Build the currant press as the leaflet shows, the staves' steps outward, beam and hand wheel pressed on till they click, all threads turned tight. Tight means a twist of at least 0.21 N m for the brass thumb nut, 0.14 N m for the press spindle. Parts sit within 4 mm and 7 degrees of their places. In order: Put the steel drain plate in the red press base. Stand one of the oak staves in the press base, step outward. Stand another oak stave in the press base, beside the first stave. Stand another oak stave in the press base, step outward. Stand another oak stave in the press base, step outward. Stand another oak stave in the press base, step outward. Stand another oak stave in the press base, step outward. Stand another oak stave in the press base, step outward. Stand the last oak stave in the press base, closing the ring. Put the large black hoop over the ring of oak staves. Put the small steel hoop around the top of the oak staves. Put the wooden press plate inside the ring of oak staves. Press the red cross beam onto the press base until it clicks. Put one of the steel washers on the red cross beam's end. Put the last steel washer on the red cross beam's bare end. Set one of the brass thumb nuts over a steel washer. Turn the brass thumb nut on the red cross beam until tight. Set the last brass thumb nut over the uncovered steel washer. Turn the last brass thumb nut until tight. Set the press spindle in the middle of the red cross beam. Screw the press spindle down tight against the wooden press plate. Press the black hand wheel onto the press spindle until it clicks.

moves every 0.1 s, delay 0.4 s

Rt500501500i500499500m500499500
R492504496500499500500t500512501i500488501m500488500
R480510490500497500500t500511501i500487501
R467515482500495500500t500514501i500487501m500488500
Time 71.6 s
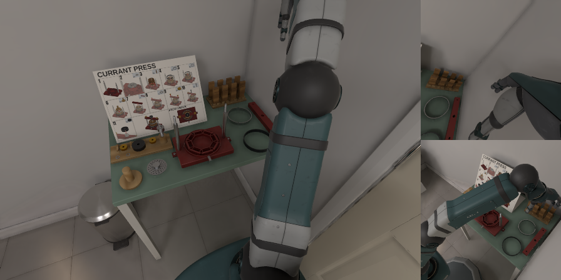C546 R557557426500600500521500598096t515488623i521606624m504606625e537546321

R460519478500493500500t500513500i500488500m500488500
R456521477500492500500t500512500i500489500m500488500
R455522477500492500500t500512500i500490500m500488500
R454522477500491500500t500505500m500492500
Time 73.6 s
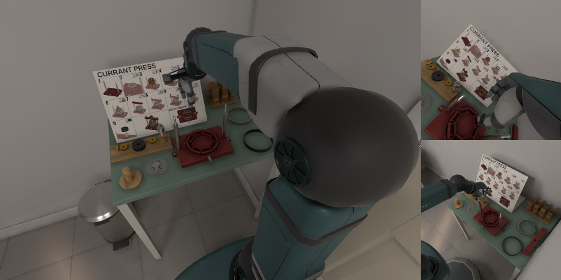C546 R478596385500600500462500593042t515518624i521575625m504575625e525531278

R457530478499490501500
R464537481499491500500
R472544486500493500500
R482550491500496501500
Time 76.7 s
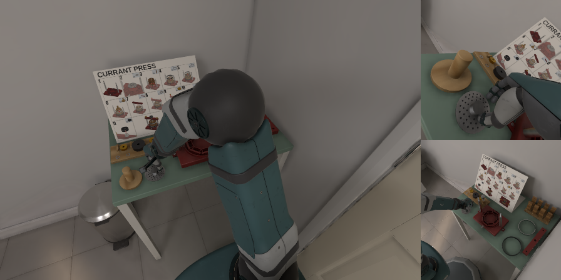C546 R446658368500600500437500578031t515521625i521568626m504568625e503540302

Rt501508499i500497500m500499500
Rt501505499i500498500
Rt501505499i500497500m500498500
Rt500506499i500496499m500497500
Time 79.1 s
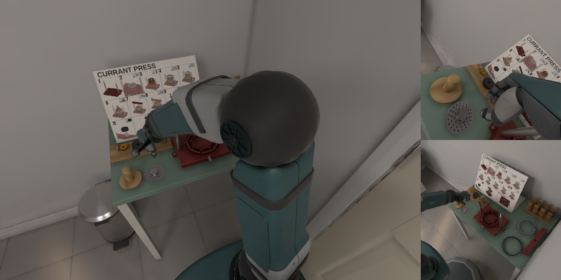C546 R446639365500600500436500577030t515525624i521570625m504571625e513534290

hold
hold
hold
hold
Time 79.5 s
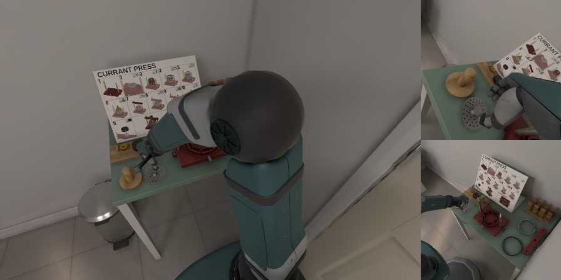C546 R445647360500600500433500575042t515518624i521575625m504575625e510535292

hold
R500509501
R500519501
R500524501
R500522500
R500518500
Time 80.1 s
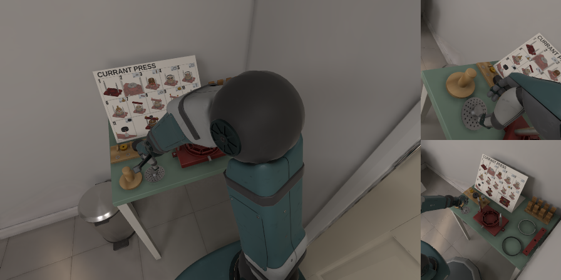C546 R445647360500600500433500575042t515518624i521575625m504575625e510535292

R500513500
R500507500
hold
Rm500500501
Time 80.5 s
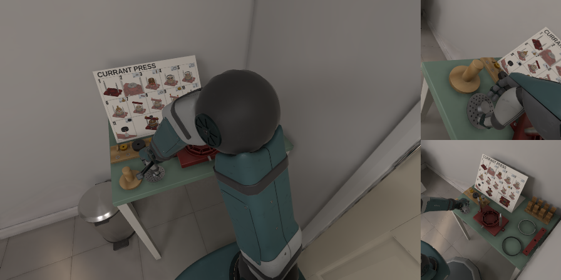C546 R445656360500600500434500575042t515518624i521575625m504575625e506537297

Rt500506500i500495500m500495500
Rt500512500i500489500m500489500
Rm500488500
Rt500511500i500489500m500489500
Rt500509500i500496500m500495500
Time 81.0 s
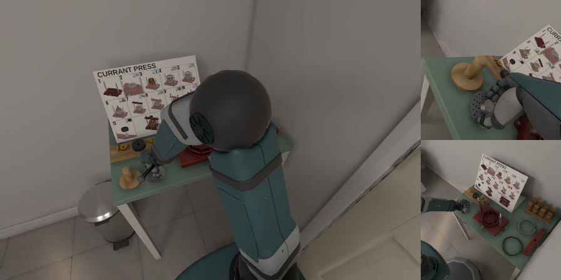C546 R444658360500600500434500575042t515518624i521575625m504575625e504538299

Rt501500500i500501500m500500499
Rt501506498i500498499m500499499
Rt501511496i500493498m500496498
Rt502515495i500491497m500495498
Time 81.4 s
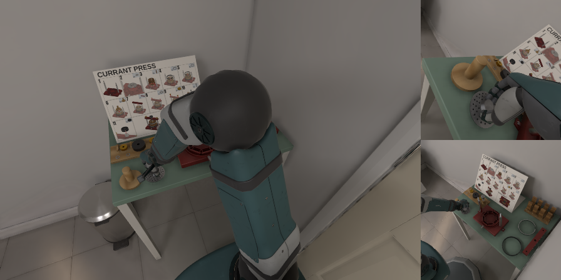C546 R444658360500600500434500575022t515527624i521565625m504564625e504538299

Rt501514496
Rt501515496i499491497m500494498
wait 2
R504487500500501500500
R510474501500502500500
R526469502501505501500
R541474503500508500500
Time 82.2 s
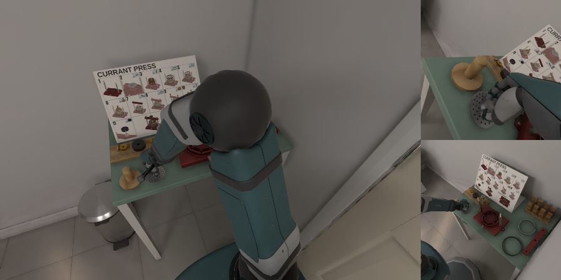C546 R445658360500600500434500575019t515529624i521563625m503563625e504538299

R551482506500511500500
R554488510500513500500
R552492520500514499500
R548492530500514499500
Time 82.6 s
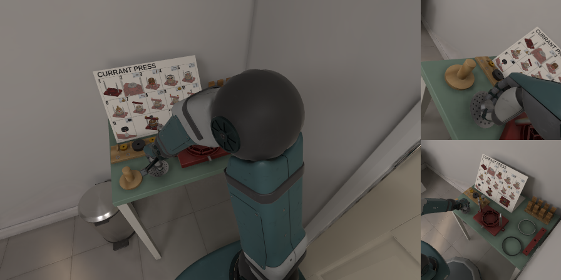C546 R452649360500600500437499578019t515530624i521563625m503563625e511535293

R541493541500514499500
R535493548500512499500
R530494552500511499500
R526496550500509500500
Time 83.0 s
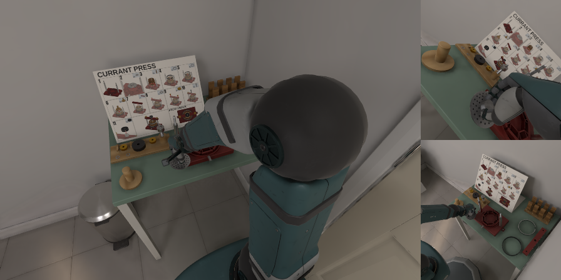C546 R472644366500600500453500588019t515529624i521563625m503563625e520532285

R520502540501507500500
R514509527501504500500
R508511514
R504509505
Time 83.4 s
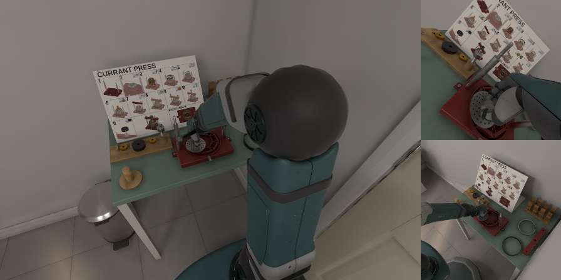C546 R485641385500600499468500595019t515530624i521563625m503563625e520533292

R502505502500500500500
hold
hold
hold
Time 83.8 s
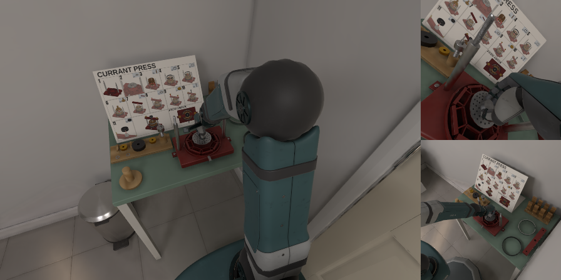C546 R489645394500600500473500596019t515530624i521563625m503563625e519536301

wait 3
R500505499
R499511499
R499515499
R500514500
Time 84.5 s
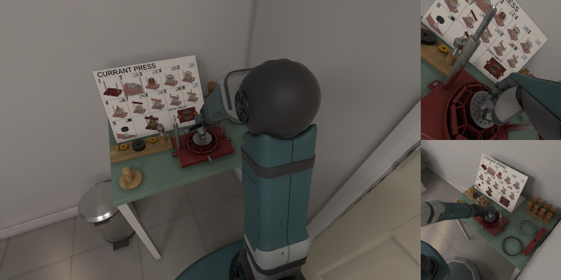C546 R490646395500600500474500596019t515530624i521563625m503563625e519537302

R500509500
hold
hold
hold
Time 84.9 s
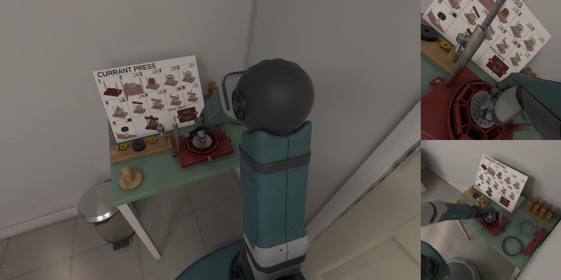C546 R489650394500600500473500596019t515530624i521563625m503563625e518538304

R501500500t500507498i500495499m501497499
Rt500501500i500499500m500499500
Rt500498500i500502500m500502500
Rt500496500i500504500m500504500
Rt500493500i500508500m500509500
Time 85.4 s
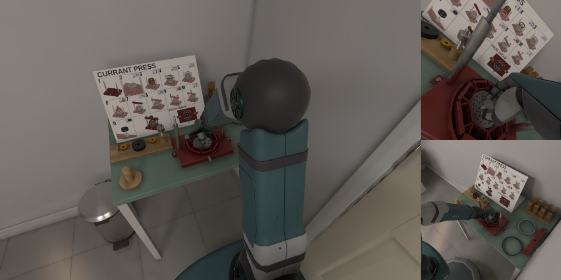C546 R489652394500600500473500596019t515529624i521563625m503563625e518538306

Ri500508500m500508500
Ri500504500
hold
Rm501500500
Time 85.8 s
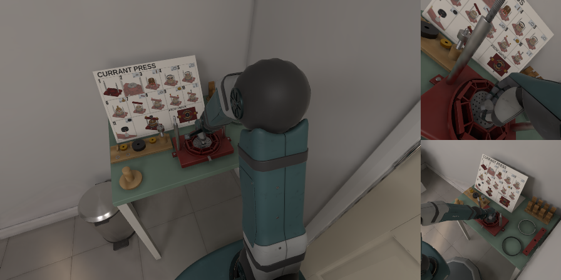C546 R489652394500600500473500596025t515526624i521566625m504566625e518538306

hold
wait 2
R500499500
R500495500e500495500
R500490500e500490500
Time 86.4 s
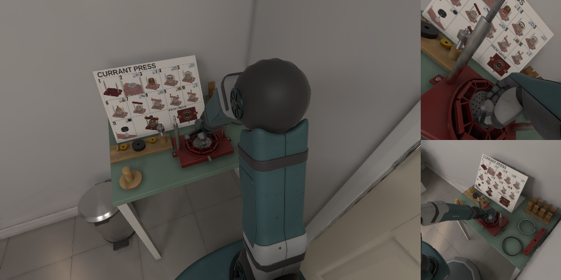C546 R489652394500600500473500596036t515521624i521572625m504572625e518538306

R500485500e500484501
R500481500e500480500
R500476500e500477498
R500473500e501477496
R500475500e501478497
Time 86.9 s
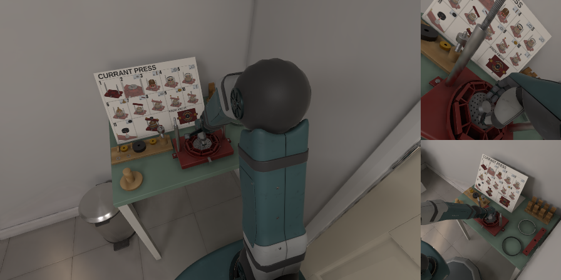C546 R489651394500600500473500596036t515521624i521572625m504572625e518539306

R500478500e500479499
R500479500e500479500
R500480500e500479501
R500479500e500479501
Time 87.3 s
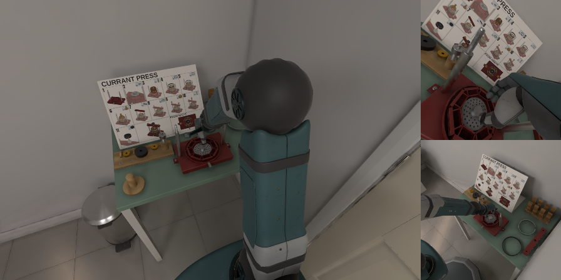C546 R489650394500600500473500596036t515521624i521572625m504572625e518539305

R500479500e500479500
R500479500e500479500
R500479500e500479500
R500479500e500479500
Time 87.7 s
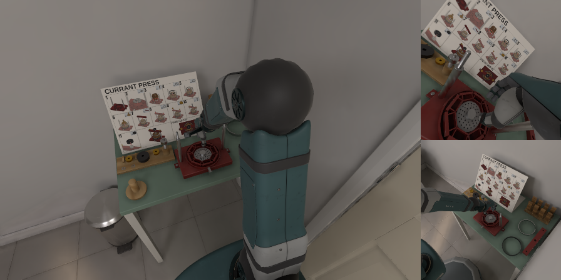C546 R489650394500600500473500596036t515521624i521572625m504572625e518539305

R500479500e500479500
R500479500e500479500
R500480500e500479501
R500479500e500479500
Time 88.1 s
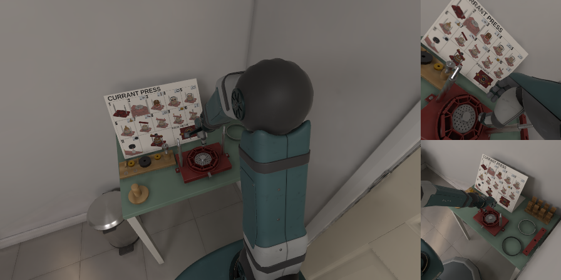C546 R489650394500600500473500596036t515521624i521572625m504572625e518539305

R500480500e500479500
R500479500e500479500
R500479500e500479501
R501478500e500478500
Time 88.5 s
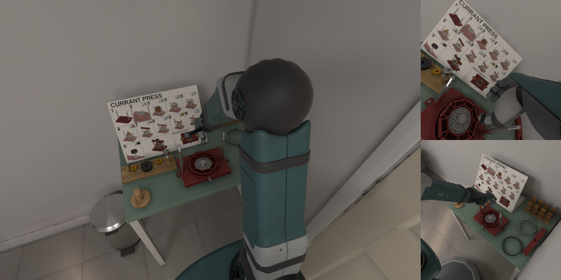C546 R489650394500600500473500596036t515521624i521572625m504572625e518539305

R501480500e500479501
R500484500e499480503
R500489500e499485504
hold
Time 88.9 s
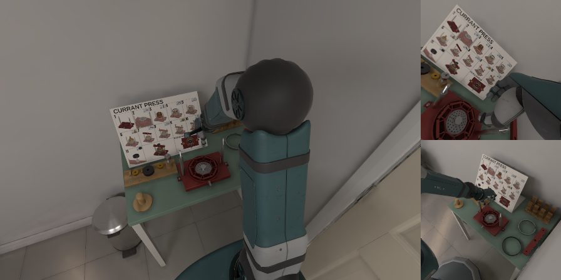C546 R489650394500600500473500596036t515521624i521572625m504572625e518539305

R500499500
hold
hold
hold
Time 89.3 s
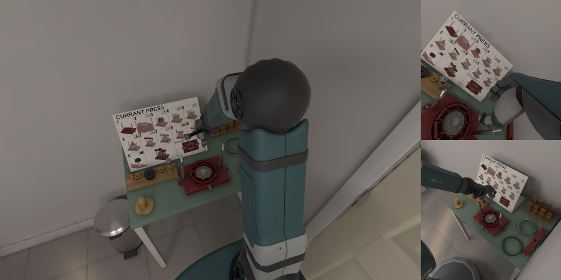C546 R489652394500600500473500596036t515521624i521572625m504572625e518539306

Ri500501500
Rt500495501i499507502m500494497
Rt500484502i497519502m500479483
Rt500474500i495527500m501474467
Rt501473498i495526497m502481459
Rt501481497m502492467
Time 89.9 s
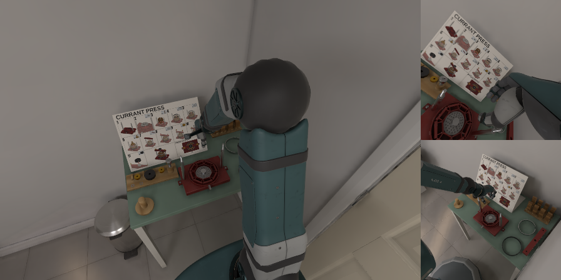C546 R489652394500600500473500596036t515521624i521572625m504572625e518538306

Rm501498486
Rm500498493
Rm500499497
B502500498
